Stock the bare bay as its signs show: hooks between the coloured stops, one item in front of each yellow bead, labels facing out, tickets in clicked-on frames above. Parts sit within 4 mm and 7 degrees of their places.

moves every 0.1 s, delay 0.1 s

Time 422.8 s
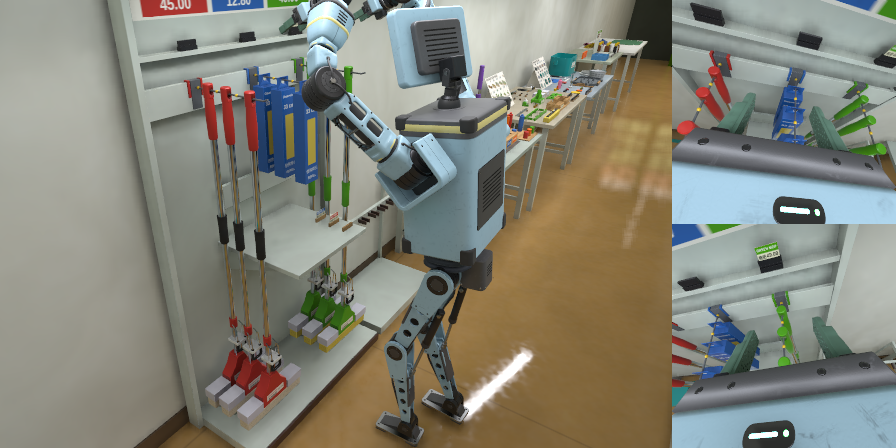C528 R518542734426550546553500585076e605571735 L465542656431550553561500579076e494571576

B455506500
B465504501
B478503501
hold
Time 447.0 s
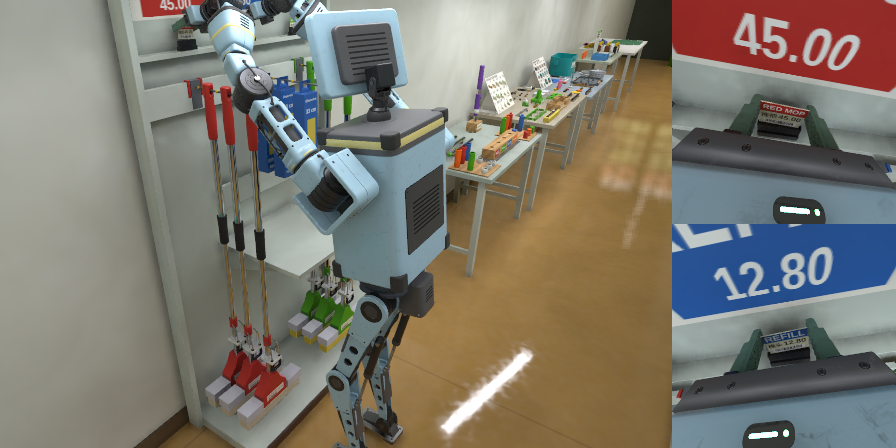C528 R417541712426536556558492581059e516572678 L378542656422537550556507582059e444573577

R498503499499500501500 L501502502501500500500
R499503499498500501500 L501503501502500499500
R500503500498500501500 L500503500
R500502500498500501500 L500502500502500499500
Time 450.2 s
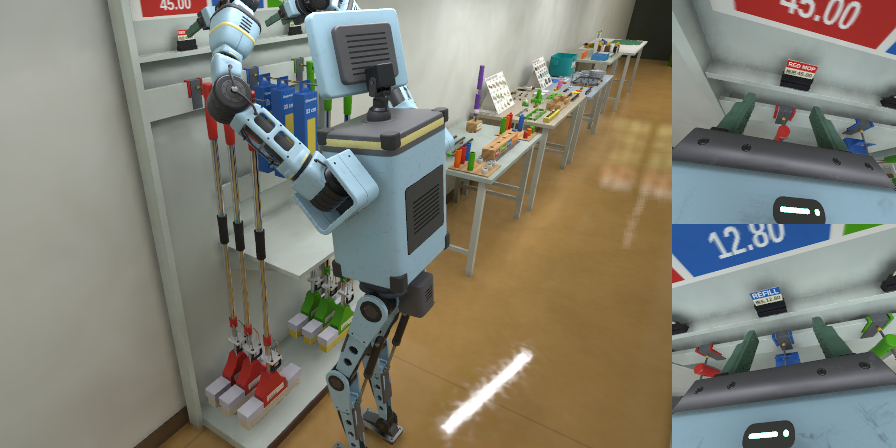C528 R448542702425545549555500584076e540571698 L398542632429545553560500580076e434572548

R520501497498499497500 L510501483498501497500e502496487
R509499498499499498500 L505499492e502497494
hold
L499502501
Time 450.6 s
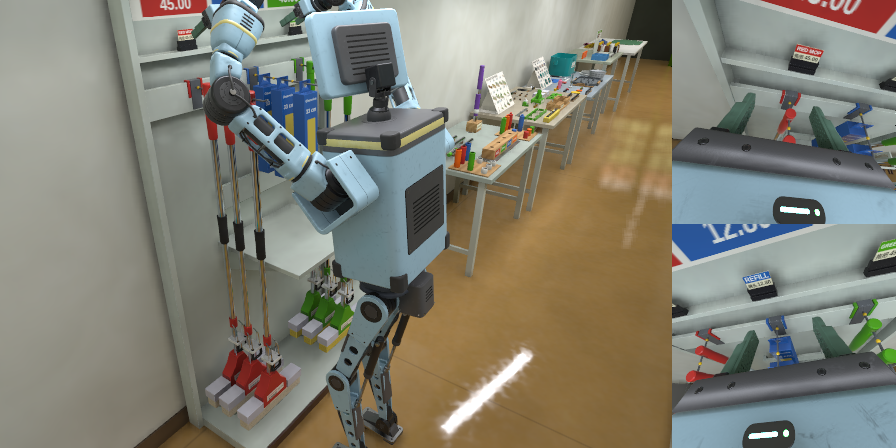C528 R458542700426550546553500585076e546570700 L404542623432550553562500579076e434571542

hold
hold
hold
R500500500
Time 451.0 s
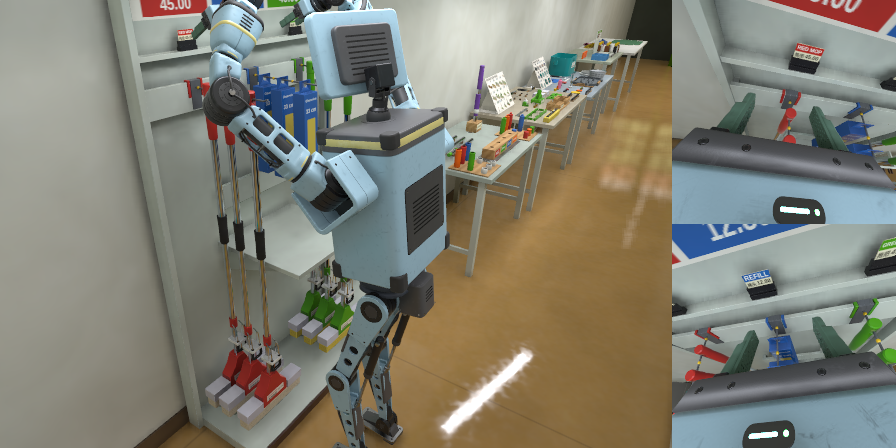C528 R458543700427550546553500585076e546571700 L404542623432550553562500579076e434571542

R500500500
hold
hold
hold
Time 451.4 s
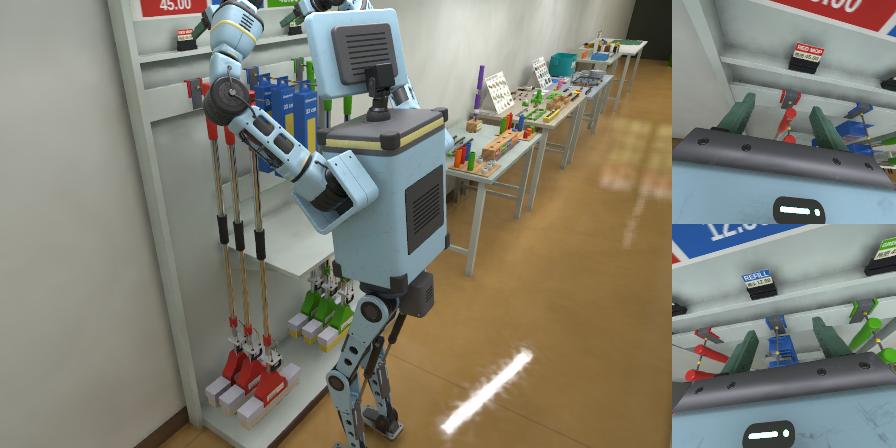C528 R458543700427550546553500585076e546571700 L404543623432550553562500579076e433571542

B496500500
B486500500
B472500500
B458500500
B447500500
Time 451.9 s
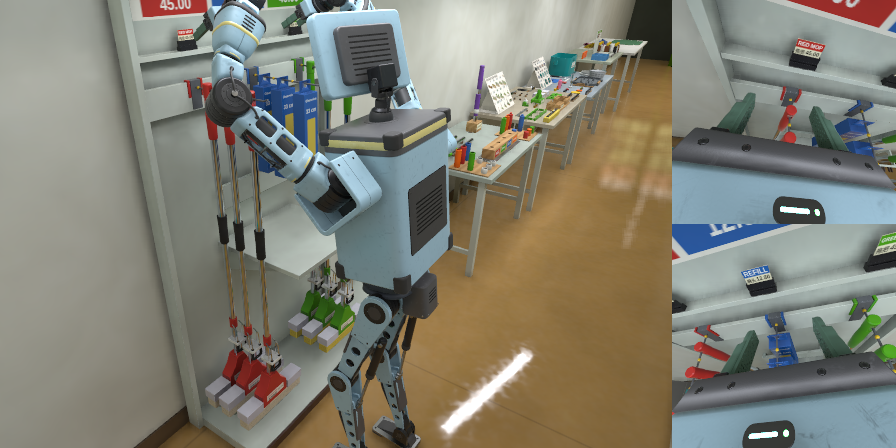C528 R461544698427551546553500585076e551571697 L407543621432551553562500579076e438571539

B442500500
B441500500
B446500500
B454500500
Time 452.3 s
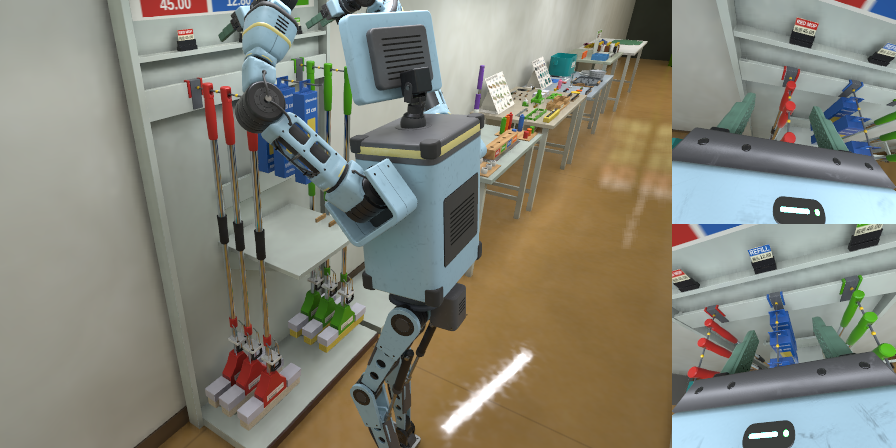C528 R484542682426550546553500585076e571570683 L429542605432550553562500579076e458571525

B467500500
B480500500
hold
hold
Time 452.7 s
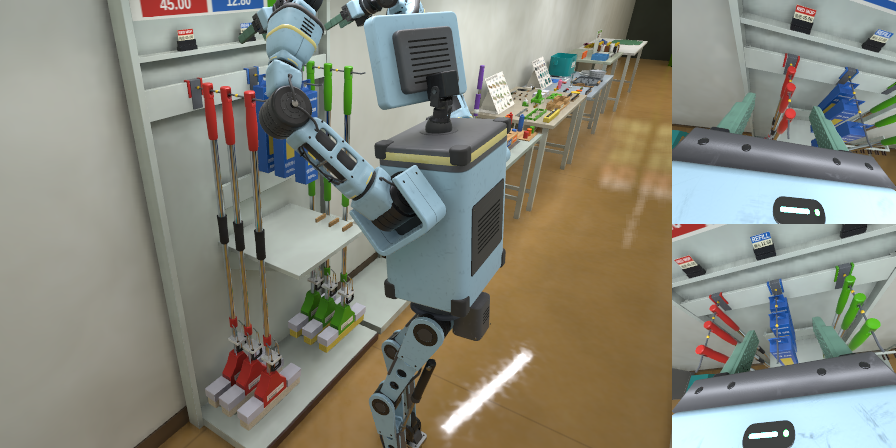C528 R497542673426550546553500585076e584570674 L443542596432549554562500579076e471571516

hold
hold
hold
hold
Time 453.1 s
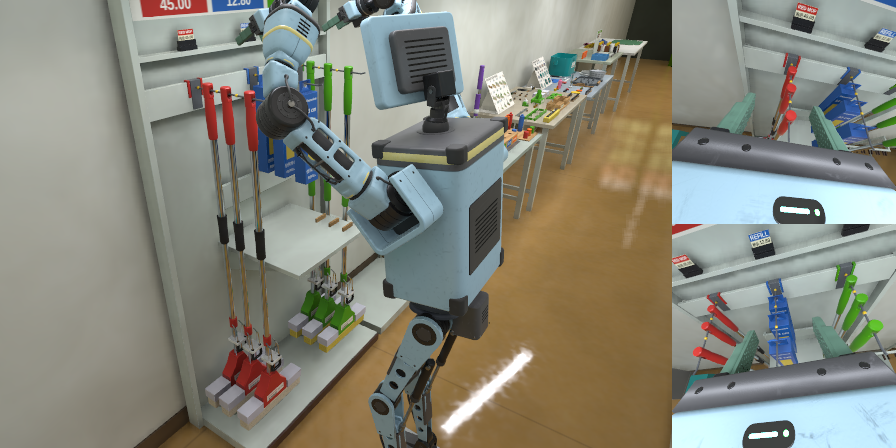C528 R494543675427550546553500585076e583571674 L440543598432550553561500579076e471571516

hold
hold
hold
hold
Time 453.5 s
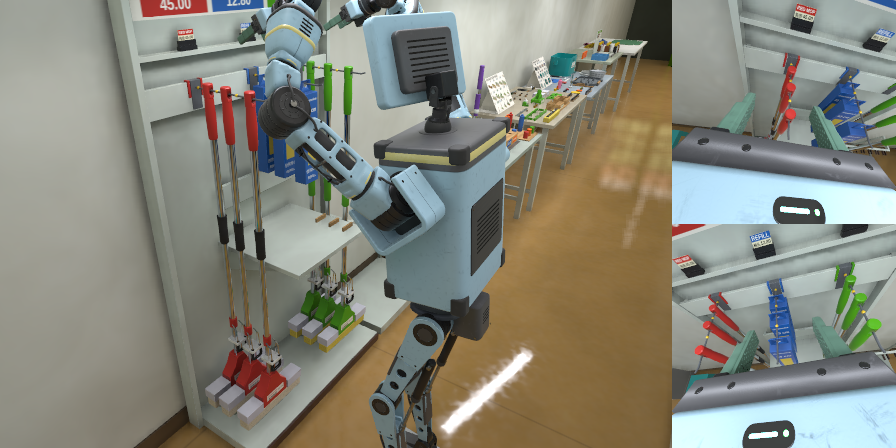C528 R495543674427550546553500585076e584571674 L441543597432550553562500579076e471571516

R501499499 L501499499
hold
hold
R499501501 L499501501
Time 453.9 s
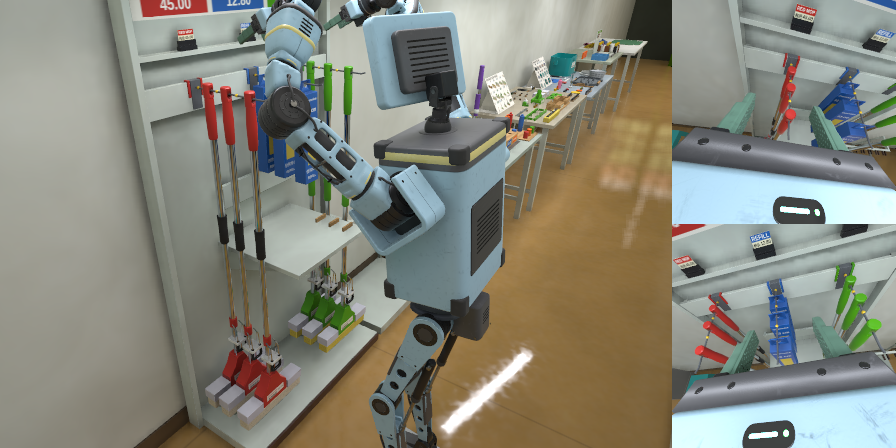C528 R496542674426550546553500585076e584571674 L441542597432550553562500579076e471571516

hold
hold
hold
hold
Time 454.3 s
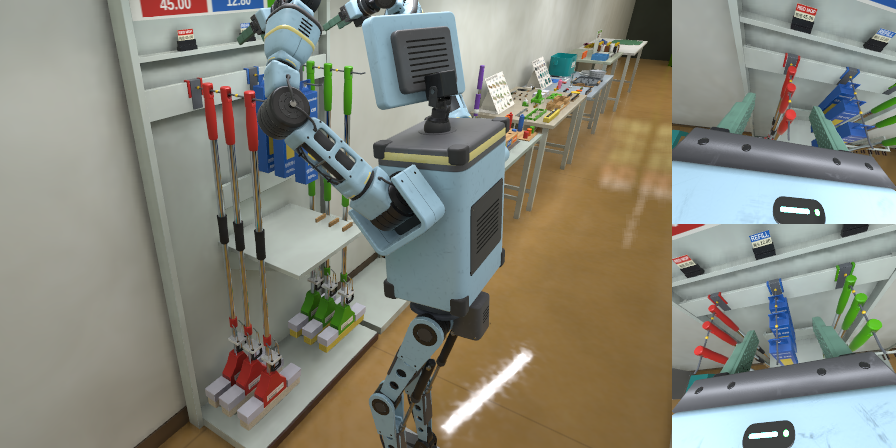C528 R495543674427550546553500585076e584571674 L441543597432550553562500579076e471571516

hold
hold
hold
hold
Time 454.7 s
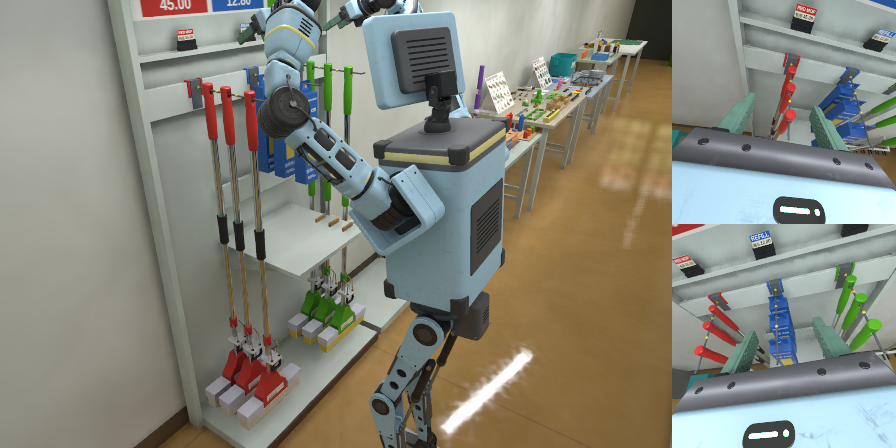C528 R495543674427550546553500585076e584571674 L441543597432550553562500579076e471571516

done
